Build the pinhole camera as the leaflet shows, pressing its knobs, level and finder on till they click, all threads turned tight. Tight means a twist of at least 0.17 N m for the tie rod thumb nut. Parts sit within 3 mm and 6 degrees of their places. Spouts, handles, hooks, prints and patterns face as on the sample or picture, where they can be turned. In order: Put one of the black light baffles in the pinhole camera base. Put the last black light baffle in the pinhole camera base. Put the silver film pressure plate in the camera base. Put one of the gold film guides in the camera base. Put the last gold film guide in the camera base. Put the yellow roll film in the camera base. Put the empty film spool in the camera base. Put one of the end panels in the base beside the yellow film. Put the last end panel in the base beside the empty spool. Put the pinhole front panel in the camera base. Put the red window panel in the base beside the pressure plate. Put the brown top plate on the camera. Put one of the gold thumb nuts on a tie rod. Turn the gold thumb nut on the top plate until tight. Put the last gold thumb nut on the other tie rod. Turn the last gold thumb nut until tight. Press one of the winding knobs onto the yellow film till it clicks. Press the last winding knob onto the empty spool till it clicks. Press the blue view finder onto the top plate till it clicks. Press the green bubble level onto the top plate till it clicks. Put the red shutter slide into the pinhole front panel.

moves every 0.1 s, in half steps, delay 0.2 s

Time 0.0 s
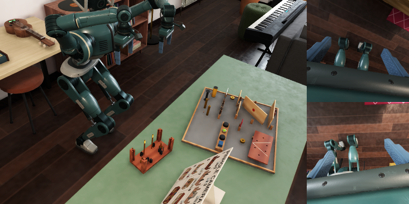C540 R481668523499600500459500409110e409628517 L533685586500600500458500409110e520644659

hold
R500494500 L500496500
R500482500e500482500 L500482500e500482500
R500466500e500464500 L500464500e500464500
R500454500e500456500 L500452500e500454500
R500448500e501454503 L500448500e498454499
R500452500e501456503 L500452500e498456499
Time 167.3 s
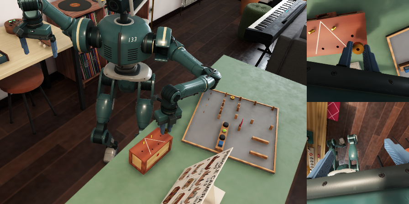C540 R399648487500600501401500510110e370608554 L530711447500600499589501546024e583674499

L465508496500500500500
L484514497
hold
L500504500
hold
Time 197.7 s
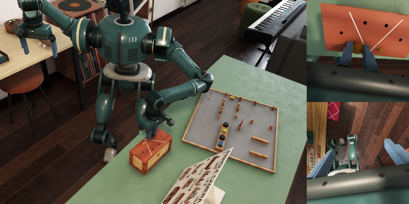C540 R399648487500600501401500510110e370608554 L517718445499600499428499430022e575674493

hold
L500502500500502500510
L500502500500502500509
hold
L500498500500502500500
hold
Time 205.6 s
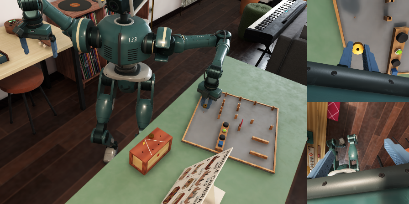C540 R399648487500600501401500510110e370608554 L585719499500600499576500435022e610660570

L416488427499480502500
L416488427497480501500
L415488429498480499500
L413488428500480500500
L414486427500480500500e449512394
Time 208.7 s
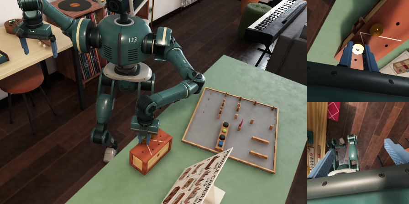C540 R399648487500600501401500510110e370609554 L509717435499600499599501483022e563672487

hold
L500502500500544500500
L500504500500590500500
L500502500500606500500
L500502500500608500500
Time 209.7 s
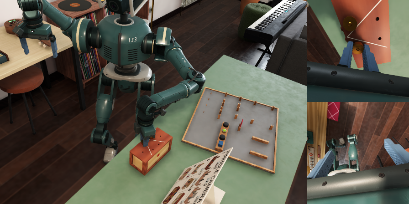C540 R399648487500600501401500510110e370609554 L509717435499600499528499404022e564671487

L500502500500608500500
L500502500500608500500
L500502500500608500500
L499502502502608501500
L499502502502608501500
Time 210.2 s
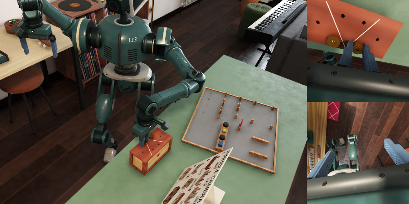C540 R399648487500600501401500510110e370609554 L509717435499600499434499425022e564670487

L499502502500608500500
L500502500500606500500
L500502500502608501500
L500502500500600500500
L500502500500564500500
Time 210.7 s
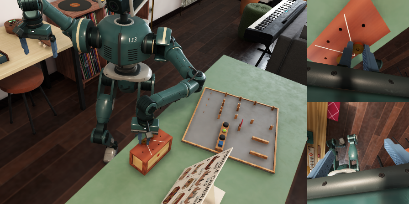C540 R399648487500600501401500510110e370609554 L509717435499600499401499516022e564669487

hold
hold
hold
L500502500500454500510
L500502500500408500508
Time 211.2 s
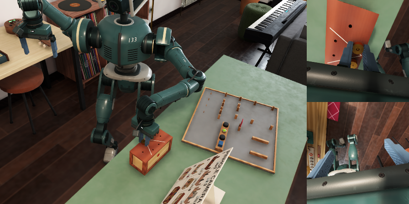C540 R399648487500600501401500510110e370609554 L509717435499600499420500560022e564669487

L500502500500388500500
L500500500500388500500
L500498500500388500500
L500498500500388500500
L500500500500388500500
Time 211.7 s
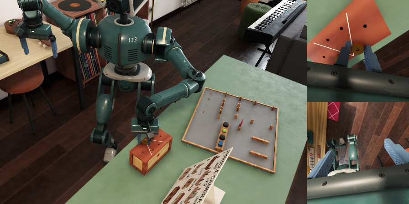C540 R399648487500600501401500510110e370609554 L509717435499600499401499489030e564670487

L500500500500388500500
L500500500500388500500
L500500500500390500500
L500500500500390500500
L500500500500388500500
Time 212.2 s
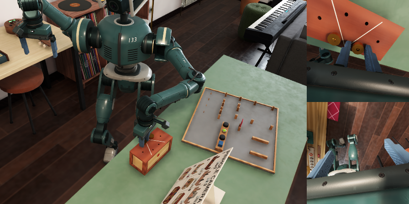C540 R399648487500600501401500510110e370609554 L509717435499600500460499409030e563671487

L500500500500388500500e502496501
L500500500501388498500
L500500500501388498500
L500500500500388500500
L502500501498388499500
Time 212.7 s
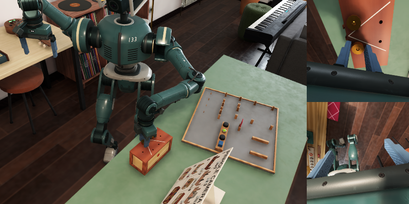C540 R399648487500600501401500510110e370608554 L509717435499600500558500419030e563671487

L502500501500388500500
L500500500500388500500
L500500500501390498500
L498500499501390498500
L500500500500388500500
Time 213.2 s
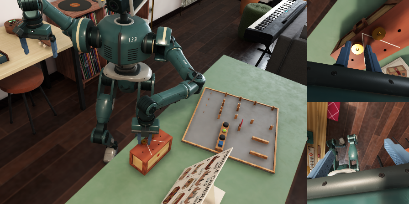C540 R399648487500600501401500510110e370608554 L510717435499600499600501510030e563672488

L500500500500388500500
L500500500500388500500
L500498500501388498500
L500498500501388498500
L500500500500388500500
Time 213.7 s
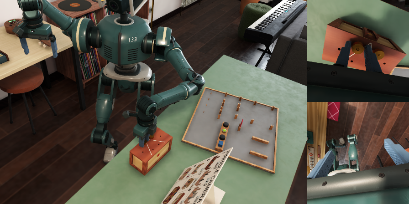C540 R399648487500600501401500510110e370608554 L509717435499600500542501591030e563673487

L500502500500404500470
L500500500500480500500
L500500500500564500500
L500500500500604500500
L500500500500612500500
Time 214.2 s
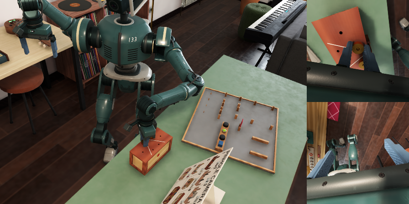C540 R399648487500600501401500510110e370608554 L509717435499600500468500595023e563675487

L500500500500612500500
L500500500500612500500
L500500500501612503500
L499500502501612503500
L499500502500612500500
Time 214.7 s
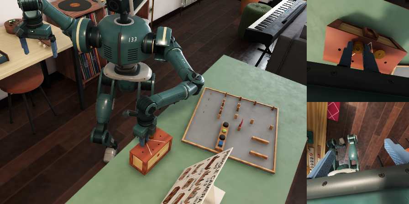C540 R399648487500600501401500510110e370608554 L509717435500600499563501578022e563673487

L500500500500612500500
L500498500500612500500
L502500501499612502500
L502500501499612502500
L502500501500612500500
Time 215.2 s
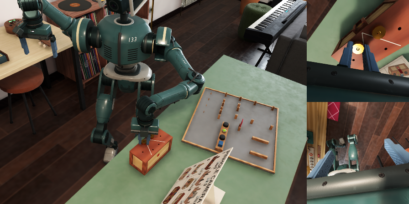C540 R399648487500600501401500510110e370608554 L509717435500600500599500485022e563672487

L502498501502612501500
L502498501500610500500
L502500501500612500500
L500500500500612500500
L501500498500612500500
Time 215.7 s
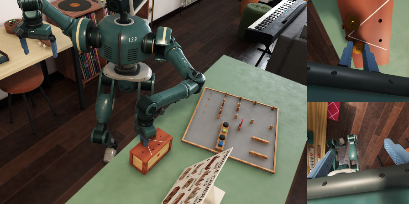C540 R399648487500600501401500510110e370608554 L509717435499600499537500407022e564671487

L501500498500612500500
L501498498500612500500
L500498500500612500500
L500500500500612500500
L500498500500612500500
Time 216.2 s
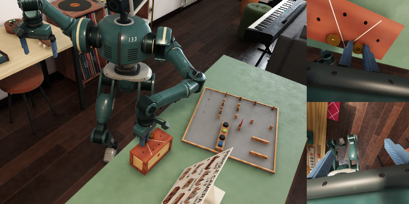C540 R399648487500600501401500510110e370608554 L509717435499600499438499422022e564670488

L500498500502612501500
L500498500500612500500
L498500499500612500500
L498498499500604500500
L498498499500566500500
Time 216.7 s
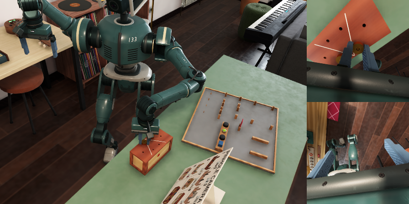C540 R399648487500600501401500510110e370608554 L510717435499600499401499514022e564669488

hold
hold
hold
L500498500500454500510
L500498500500408500508
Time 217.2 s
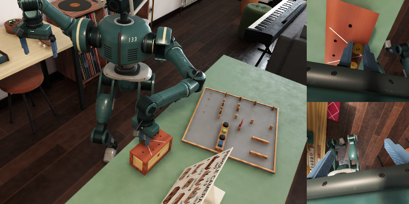C540 R399648487500600501401500510110e370608554 L509717435499600500420500560022e564669487

L500500500500390500500
L500502500500388500500
L500502500500388500500
L499500502500388500500
L499500502500388500500
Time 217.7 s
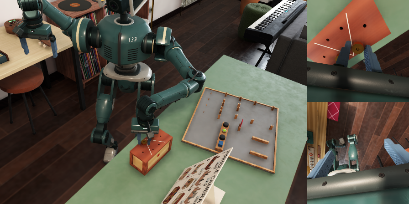C540 R399648487500600501401500510110e370608554 L509717435499600499401499489030e564670487

L502500501500388500500
L501500498500388500500
L500500500500388500500
L500502500500390500500
L502502501500390500500
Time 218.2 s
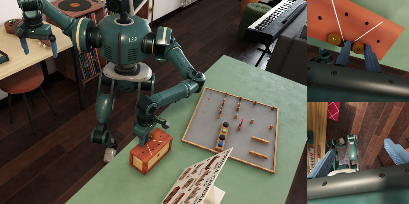C540 R399648487500600501401500510110e370608554 L509717435499600499459499409030e564671487

L500500500500388500500e502496501
L500498500500388500500
L500498500501388498500
L500500500501388498500
L500500500500388500500
